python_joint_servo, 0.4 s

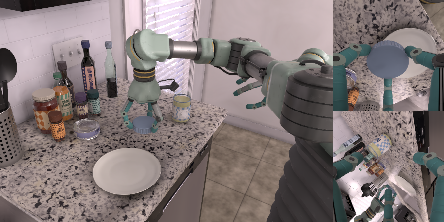R joints 67 23 -74 106 -141 59 63, 532 102 158, 35 72 -60, -91 11 -40, 93, tips 0 -55 146, 47 27 147, -47 27 147. L joints 83 -9 84 107 55 120 80, 403 465 137, 1 0 -100, -79 -61 0, 65, tips 0 39 146, 37 -20 146, -35 -22 146. Torso joints 477. Camera -291 518 590, 85 -15 -51, -15 -99 3
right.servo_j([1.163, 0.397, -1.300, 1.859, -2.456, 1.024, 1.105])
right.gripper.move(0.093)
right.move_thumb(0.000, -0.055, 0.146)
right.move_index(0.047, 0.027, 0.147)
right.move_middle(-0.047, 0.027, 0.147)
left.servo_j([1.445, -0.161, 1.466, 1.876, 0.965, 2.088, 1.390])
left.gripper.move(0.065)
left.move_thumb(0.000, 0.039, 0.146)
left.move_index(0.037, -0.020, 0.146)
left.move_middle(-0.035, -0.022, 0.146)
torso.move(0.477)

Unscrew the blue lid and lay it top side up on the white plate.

right.servo_j([1.168, 0.415, -1.294, 1.876, -2.441, 1.030, 1.099])
right.move_thumb(0.000, -0.056, 0.146)
right.move_middle(-0.047, 0.028, 0.147)
left.servo_j([1.299, -0.018, 1.569, 1.918, 1.151, 2.036, 1.190])
left.gripper.move(0.050)
left.move_thumb(0.000, 0.025, 0.143)
left.move_index(0.019, -0.010, 0.141)
left.move_middle(-0.018, -0.012, 0.142)
